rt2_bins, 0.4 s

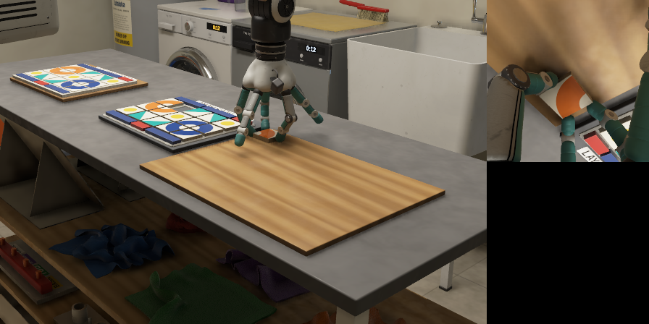R 639 -160 24, 0 0 -100, 28 96 0, 50, tips 0 -33 147, 109 -36 132, 19 27 147, -19 27 146, -111 -36 131. Base. Camera -452 -782 436, 79 49 -36, 53 -85 1

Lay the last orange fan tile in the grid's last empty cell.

0 129 135 147 128 128 128 199 128 128 128 125 129 130 128 128 128 128 128 128 129 128 129 128 128 128
